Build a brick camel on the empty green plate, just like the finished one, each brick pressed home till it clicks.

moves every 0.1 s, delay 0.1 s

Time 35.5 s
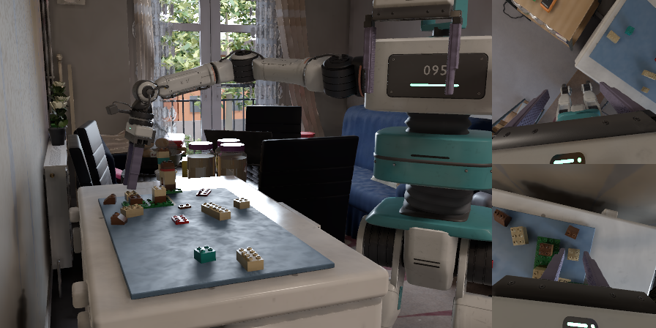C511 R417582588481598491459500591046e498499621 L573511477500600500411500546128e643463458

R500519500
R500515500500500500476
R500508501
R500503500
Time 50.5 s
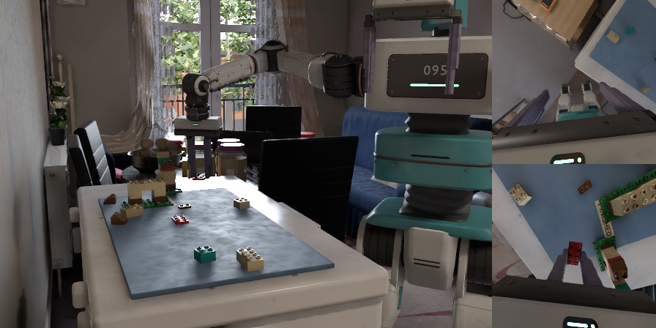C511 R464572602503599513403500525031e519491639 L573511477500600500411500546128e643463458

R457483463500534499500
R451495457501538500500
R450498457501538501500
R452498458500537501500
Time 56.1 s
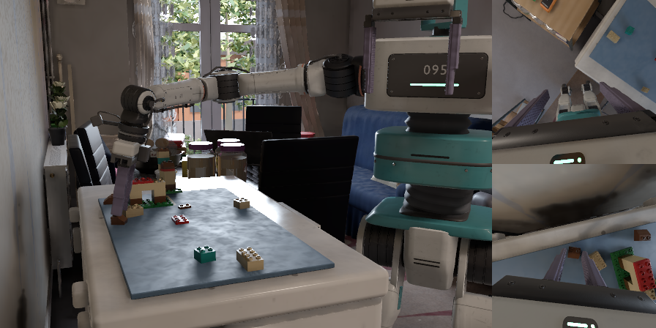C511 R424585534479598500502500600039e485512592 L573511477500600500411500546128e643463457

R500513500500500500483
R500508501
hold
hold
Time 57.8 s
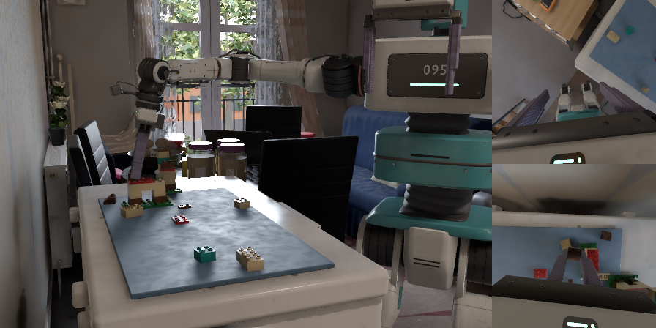C511 R430566562480598493470500595030e499498621 L573511477500600500411500546128e643463458

R506503530501491500500
R503512515501496500500
R501513506
R500508501
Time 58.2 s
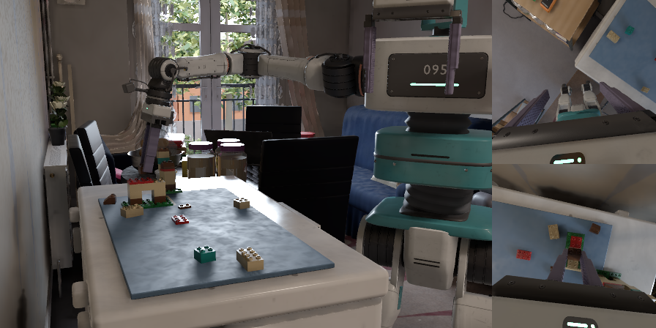C511 R433568573481598492459500591030e503495627 L573511477500600500411500546128e643463457

R500503500
hold
hold
R500501500
R501502500
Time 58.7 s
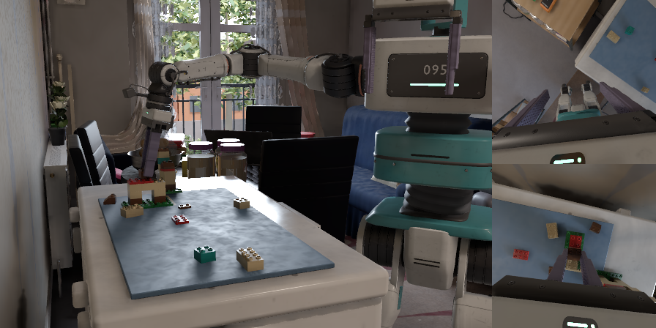C511 R433569574481598492459500591030e503495626 L573511477500600500411500546128e643463457

R501502500
R500502500
R500502500
R500502500
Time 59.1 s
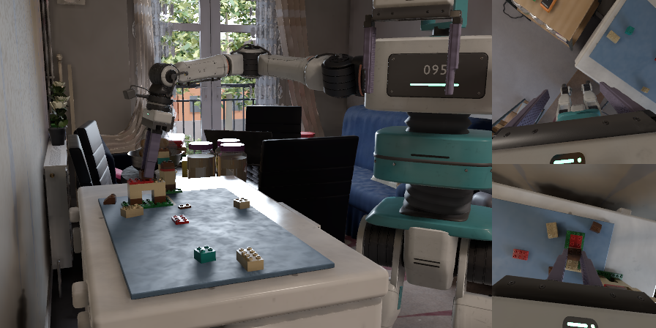C511 R433570574481598492460500591030e503495626 L573511477500600500411500546128e643463457

R500504500
R500506500
R500508500
R500510500
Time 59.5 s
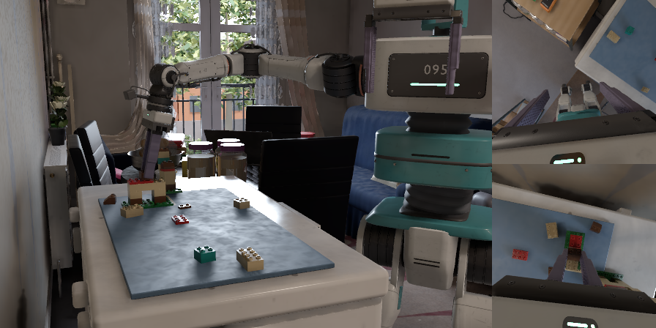C511 R433571574480598492460500591030e503495627 L573511477500600500411500546128e643463457

hold
R500508500
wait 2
R500504500
R500501500500500499515
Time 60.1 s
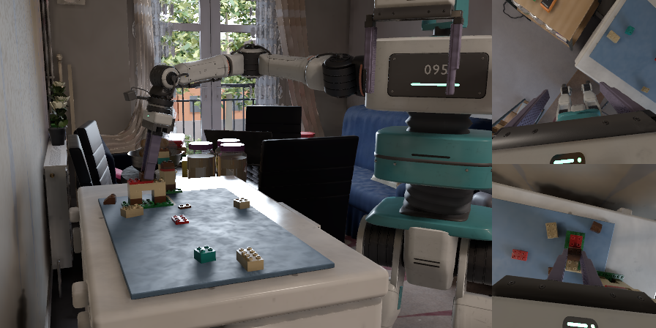C511 R433571574480598491460500591030e503495627 L573511477500600500411500546128e643463457

R500500500
hold
hold
R500497500
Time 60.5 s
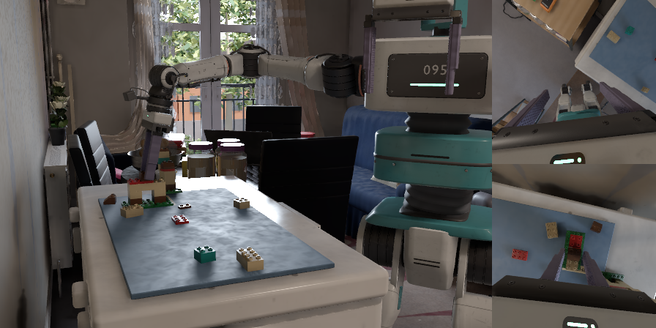C511 R433571574481598491460500591045e503495626 L573511477500600500411500546128e643463457

R500485500
R495474501500501501500
R476476505499507503500
R455484509498513504500
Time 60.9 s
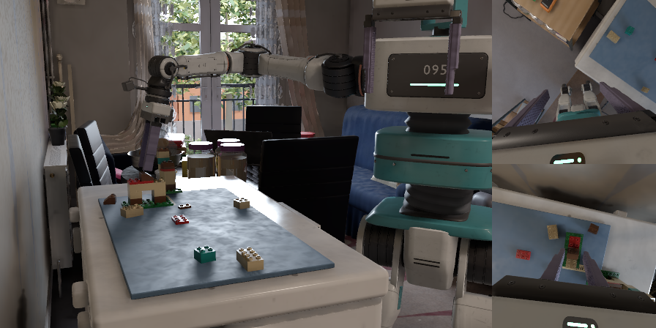C511 R428563575479597491464500593045e502495626 L573511477500600500411500546128e643463457

R442495511498516505500
R441507511499516507500
R460527508500510505500
R483544504500504503500
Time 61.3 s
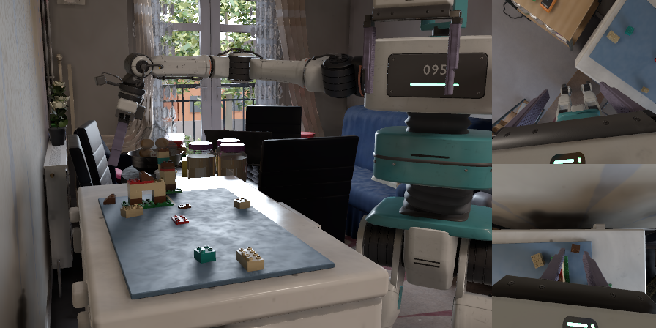C511 R406566579471596494483501599045e494500615 L573511477500600500411500546128e643463457

R495544502
R499533501
R500517500
hold
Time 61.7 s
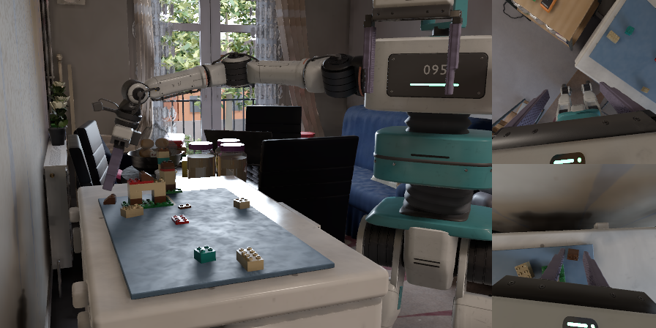C511 R405581579470595495484501599045e493501613 L573511477500600500411500546128e643463457

hold
R500500500
R500502500
R499510500
R499517500
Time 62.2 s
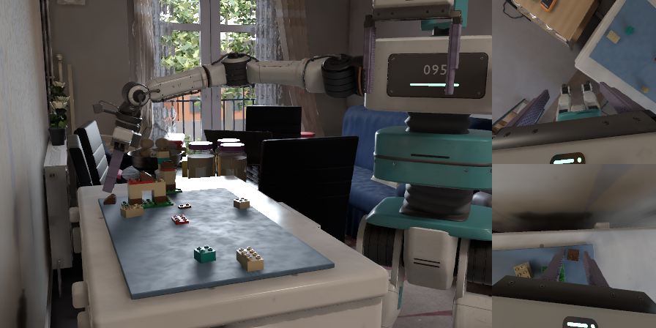C511 R405581579469595495484500599045e492502613 L573511477500600500411500546128e643463457

R499518500
R500515500500500500476
R500509500
hold
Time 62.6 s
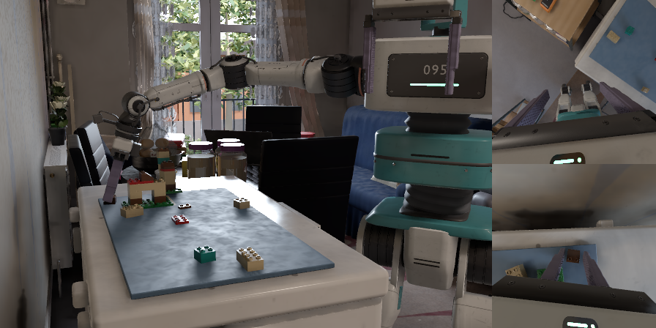C511 R405589579470595495484500599045e491503611 L573511477500600500411500546128e643463457

R500500500
hold
hold
R500498500
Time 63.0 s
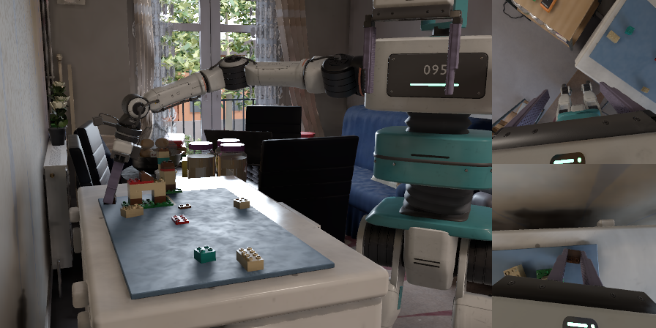C511 R405589579470595495484500599030e491503611 L573511477500600500411500546128e643463457

R500488500
R500475500
R501460499
R505451497500498500500e506496511
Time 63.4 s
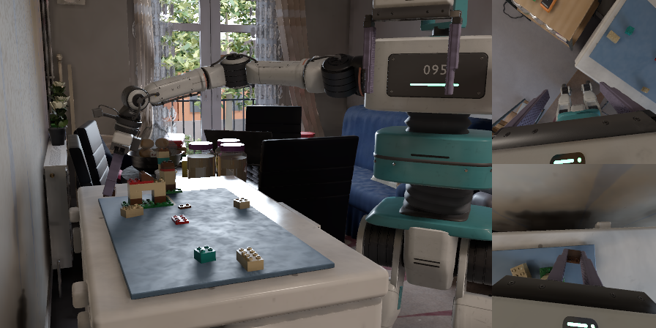C511 R405578579469595495484500599030e493501613 L573511477500600500411500546128e643463457

R520457490500492500500e511495518
R535469483500486500500e516489523
R541481480500484500500e517487522
R539492481500485499500e514492517
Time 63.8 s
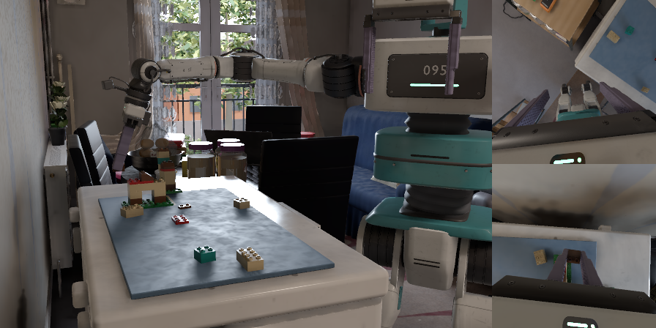C511 R417563573470595490467499595030e499497622 L573511477500600500411500546128e643463458

R524507487500490498500
R509518495
R502518499
R500510500
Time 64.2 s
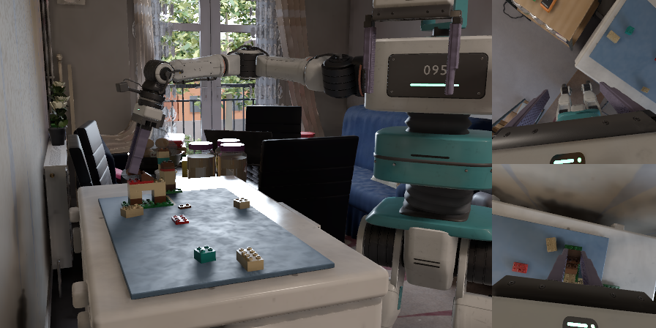C511 R424568570472595488459500591030e501496624 L572511477500600500411500546128e643463458

R500504499
hold
hold
hold
R501501501
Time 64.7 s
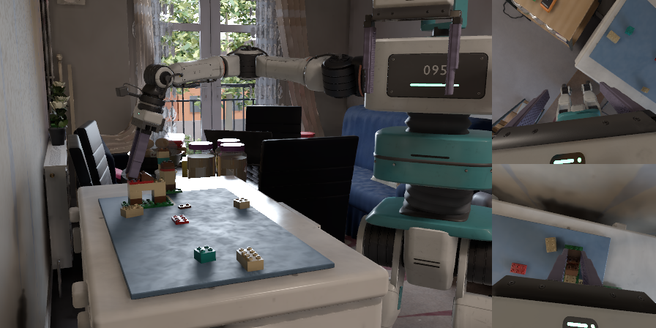C511 R424569569472595487459500591030e501496624 L573511477500600500411500546128e643463458

R502502502
R502503501
hold
R500502500
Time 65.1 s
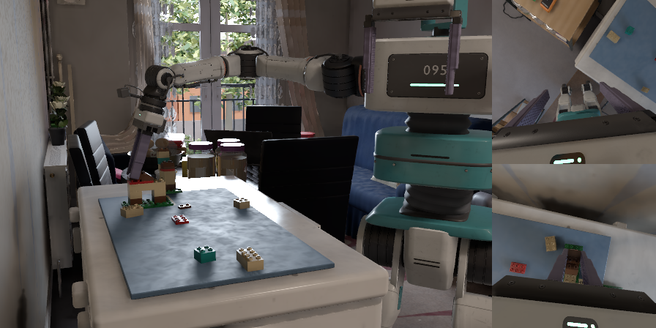C511 R424570570472595487459500591030e501496625 L573511477500600500411500546128e643463458

R499503500
R500504500
R500506500
R500508500
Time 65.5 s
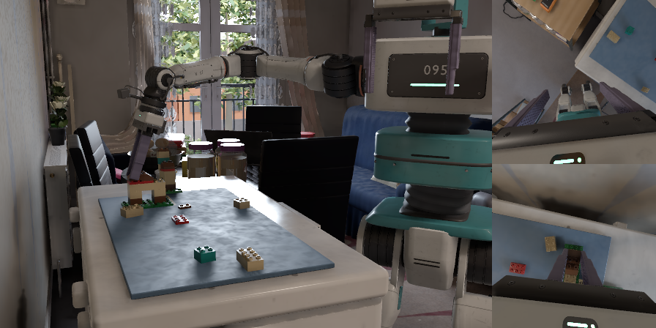C511 R424571570472595487459500591030e501496625 L573511477500600500411500546128e643463458

R500510500
hold
hold
R500504500
R500501500500500500515
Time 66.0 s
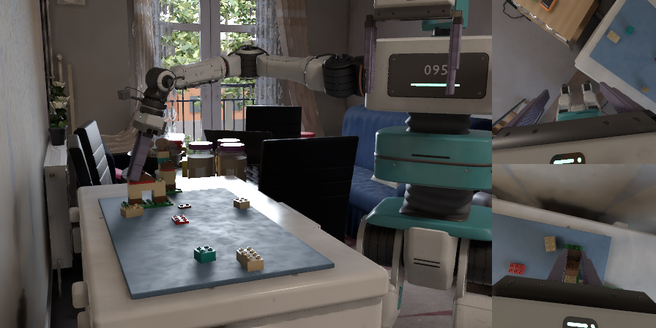C511 R424571570472595487459500591030e501496624 L573511477500600500411500546128e643463457

R500500500
hold
hold
hold
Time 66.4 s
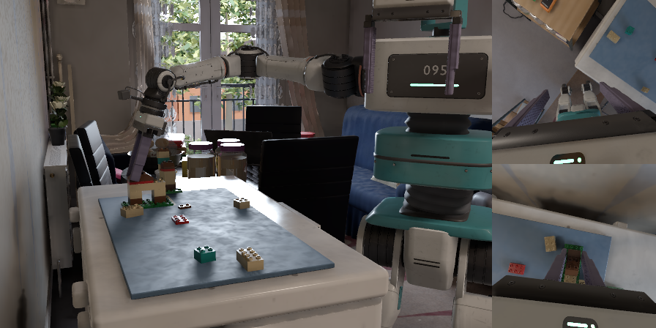C511 R424571570472595487459500591045e501496625 L573511477500600500411500546128e643463458

hold
R500497500
R501485500
R505473500500500499500
R521469500501499497500
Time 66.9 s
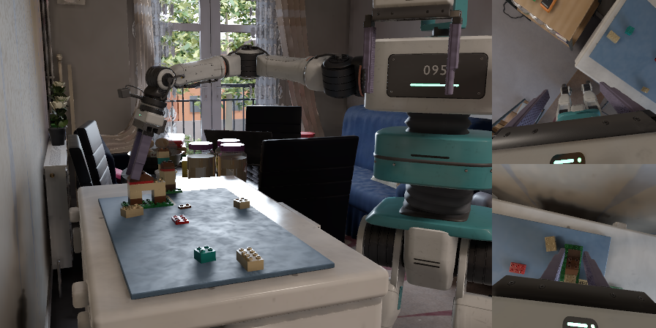C511 R424567570472595487459500591045e502495625 L573511477500600500411500546128e643463458

R539472499503497495500e513495513
R553484499504496494500e516495515
R562495499504496492500
R566501499504496491500
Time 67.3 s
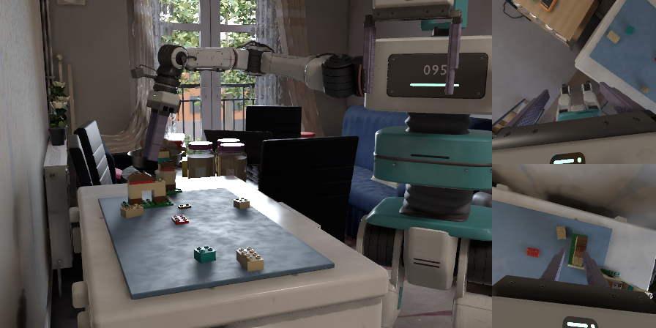C511 R443557569479597490455499589045e509492632 L573512477500600500411500546128e643464458

R567501499504495491500
R567501499504495491500e517496513
R567503499504496491500
R564512499504496492500
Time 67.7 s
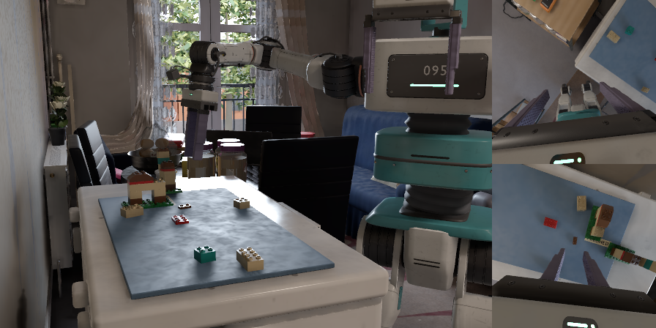C511 R472557569491599495449500586045e517489637 L573511477500600500411500546128e643463458

R558524500504497493500
R542538500503498494500
R524548500e493503495
R511543499500499498500
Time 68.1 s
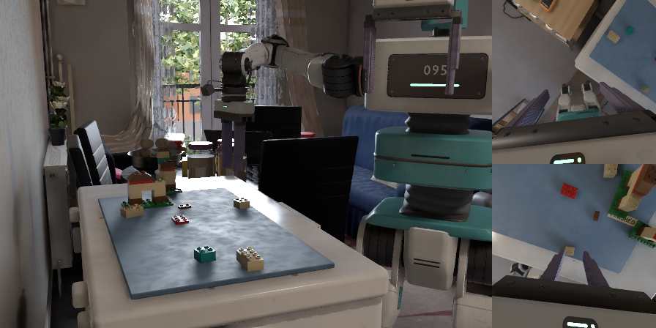C511 R493570569499600500446499584045e518488637 L573511477500600500411500546128e643463458

R505531499
R503516500
R501505500
hold
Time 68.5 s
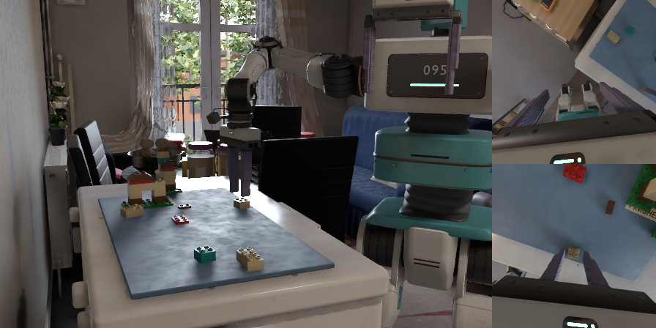C511 R495582568500600500445500584045e516488636 L573511477500600500411500546128e643463458

hold
R500509500
R499518500
R499519499
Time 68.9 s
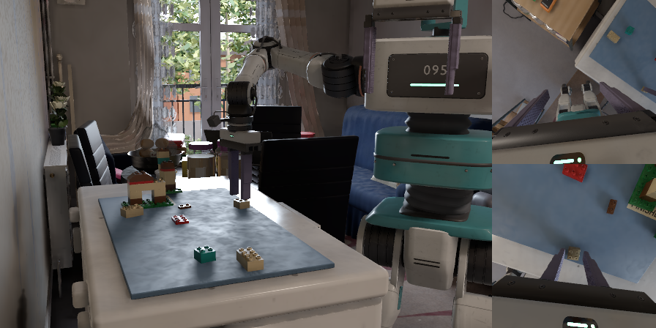C511 R495586568500600500445500584045e514489635 L573511477500600500411500546128e643463457

R500514499500500500476
R500508500
hold
hold
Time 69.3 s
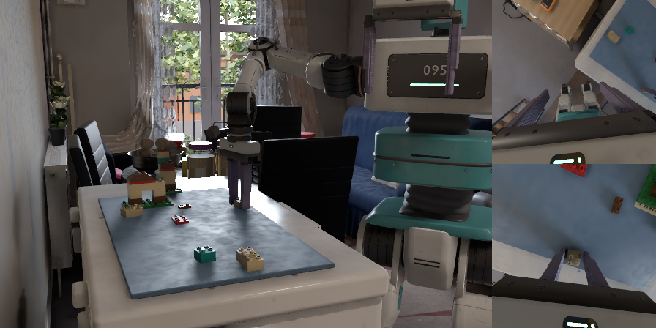C511 R495590568500600500445500584031e512489633 L573511477500600500411500546128e643463458

hold
hold
R500498500
R497488501
R490477502500501500500
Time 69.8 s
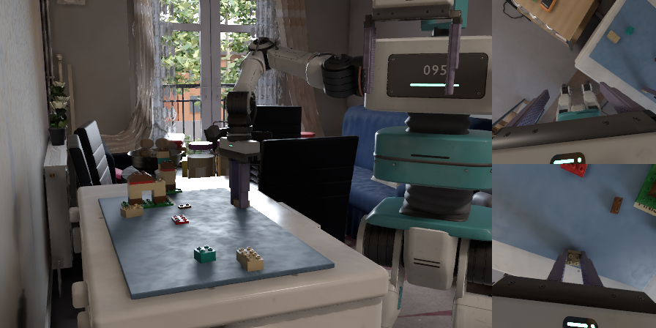C511 R494587568500600500445500584031e513489634 L573511477500600500411500546128e643463458

R472476505500503500500e505502504
R453480508500504500500e498506500
R444482509500505500500e492507496
R443481510500505500500
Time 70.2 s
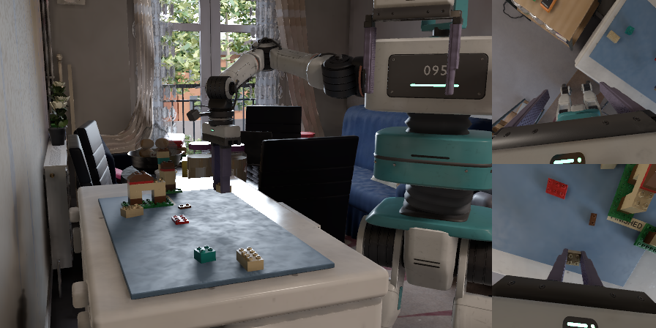C511 R477578571501600499450501587031e513490634 L573511477500600500411500546128e643463458

R444480510501505501500
R444480510501505501500
R446482510500504501500
R451486509500504501500
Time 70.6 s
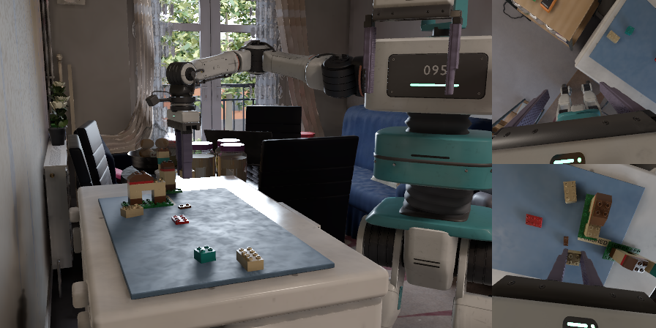C511 R452569576501600499457501590031e505493628 L573511477500600500411500546128e643463458

R466498506501503501500
R480510504
R491512502
R497508501
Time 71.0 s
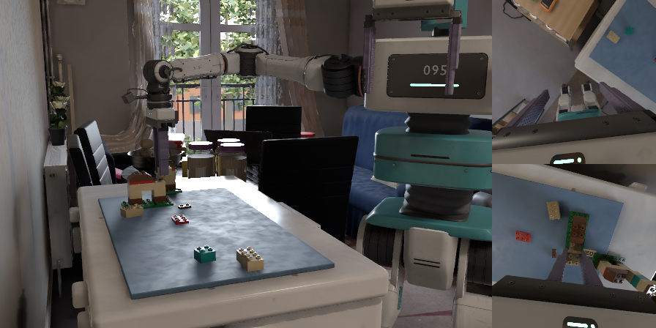C511 R442571578501600500459500591031e501495624 L573511477500600500411500546128e643463457

R500503500
hold
hold
hold
R500502500
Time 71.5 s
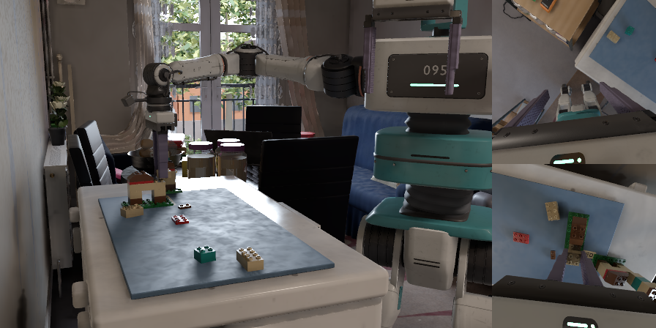C511 R442571578500600500459500591031e501495624 L573511477500600500411500546128e643463458

R500503500
R500503500
R500502500
R500502500
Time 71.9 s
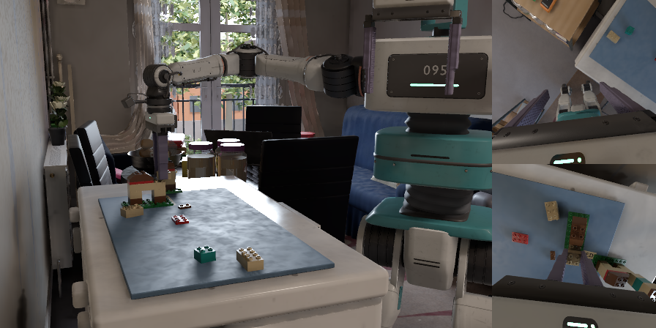C511 R442573578500600500459500591031e501495623 L573511477500600500411500546128e643463458

R500503500
R500503500e500505501
R500505500e500505501
R500506500e500501500
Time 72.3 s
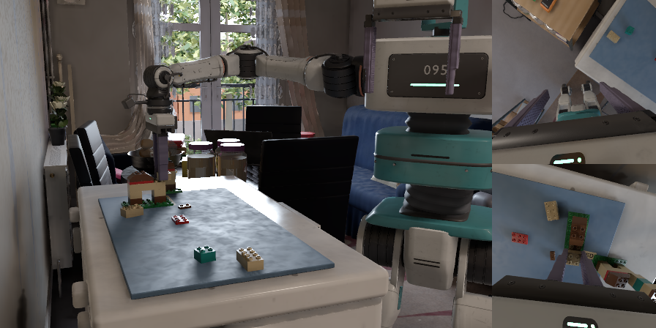C511 R442573578500600500459500591031e501496624 L573511477500600500411500546128e643463457

R500507500
hold
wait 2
R500503500
R500501500500501500515
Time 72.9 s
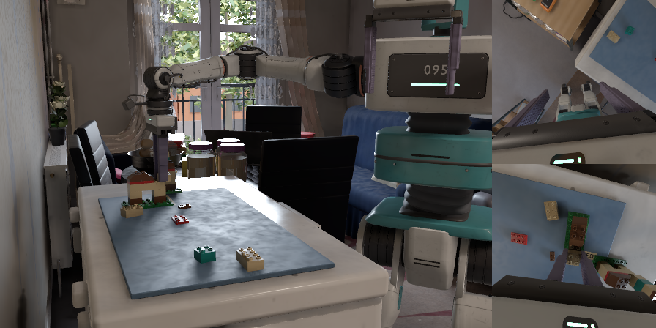C511 R442574578500600500459500591031e500496624 L573511477500600500411500546128e643463457

R500500500
R500500500500500500500
hold
hold
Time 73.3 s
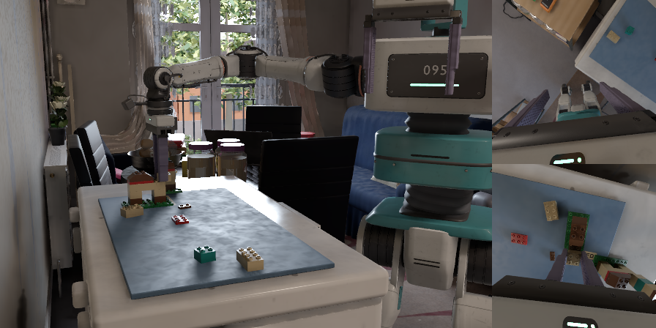C511 R442574578500600500459500591046e501496624 L573511477500600500411500546128e643463458

hold
R500498500
R500486499
R501473496
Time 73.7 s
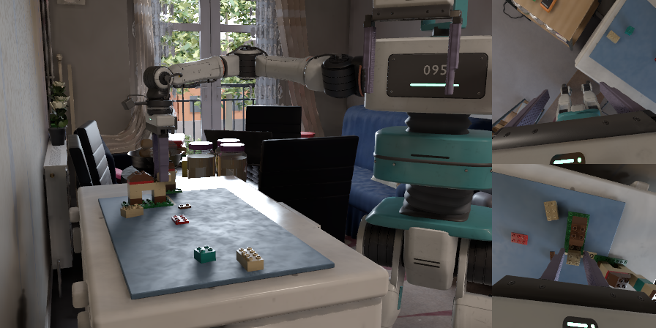C511 R442571578500600500459500591046e501496624 L573511477500600500411500546128e643463458

R506466484500499500500
R512466469
R517478455500498500500
R520492446
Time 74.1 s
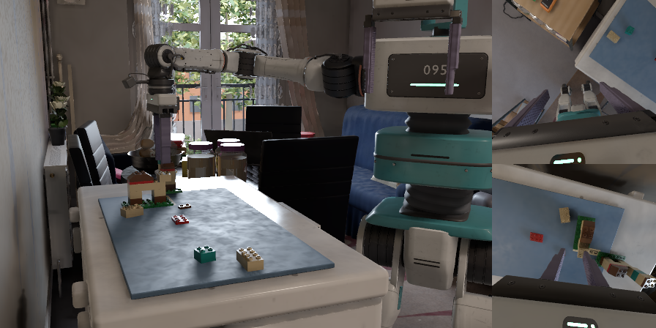C511 R447558565499600500458500591046e498497620 L573511477500600500411500546128e643463458

R521499442500498499500
R521500441500498499500
R521501441500498500500
R521501441500498500500
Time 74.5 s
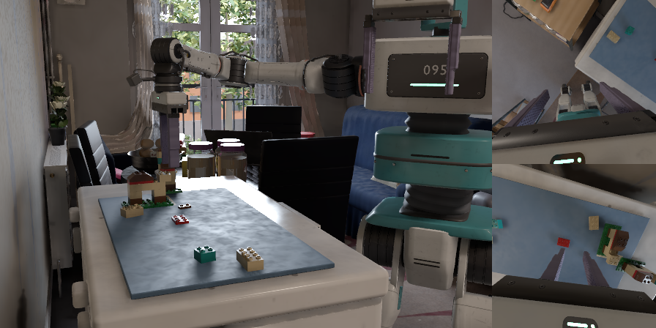C511 R456558539500600500455500589046e489504605 L573511477500600500411500546128e643463458

R521500442500498500500
R521500442500498500500e488514452
R521500442499498500500e491509448
R521500441499498500500
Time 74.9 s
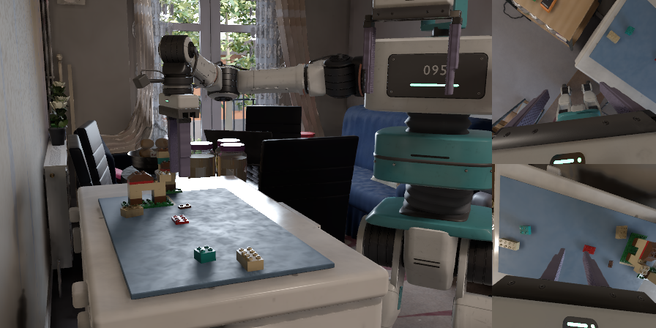C511 R465558514500600500453500588046e483511583 L573511477500600500411500546128e643463458

R522502442500498500500
R521506442500498500500
R520513444499498500500
R519523449499498500500
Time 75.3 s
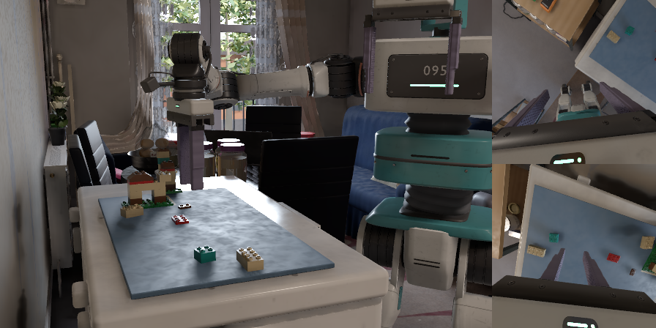C511 R474561488501600501450500587046e484514559 L573511477500600500411500546128e643463458

R514536463
R508545477
R503542488
R502531494
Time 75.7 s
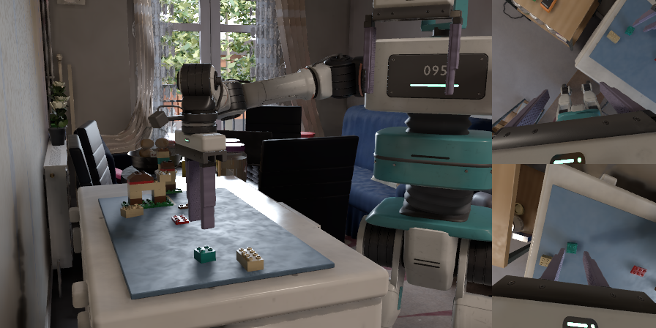C511 R479577476501600501449500586046e488520549 L573511477500600500411500546128e643463458

R500516498
R500505499
hold
hold
R500509501500499500500
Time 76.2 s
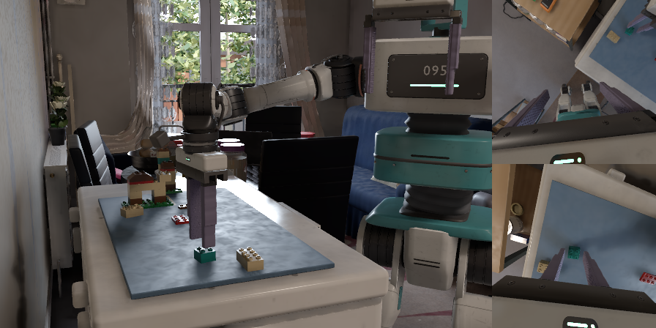C511 R479582475500600500449500586046e488522549 L573511477500600500411500546128e643463458

R500518501
R499520500
R500515499500500500476
R500508500
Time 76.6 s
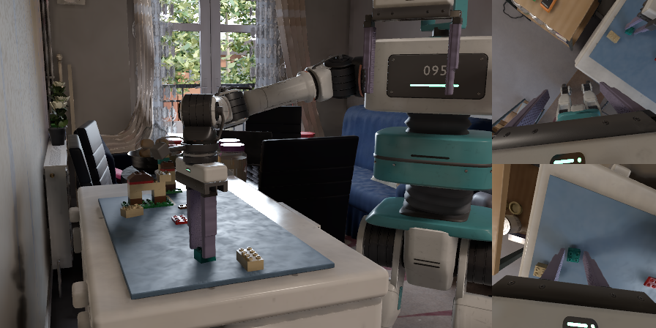C511 R478588475501600500448500586046e489525550 L573511477500600500411500546128e643463458

hold
hold
R500498501
R499487503
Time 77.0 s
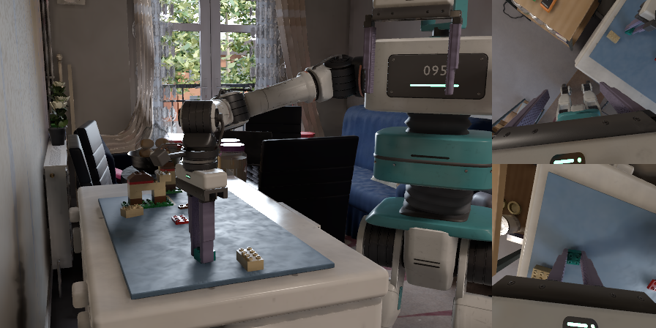C511 R478590476500600500448500586031e489525550 L573511477500600500411500546128e643463458

R497475508
R491472525500501500500
R484475543500502500500
R481481553500502500500
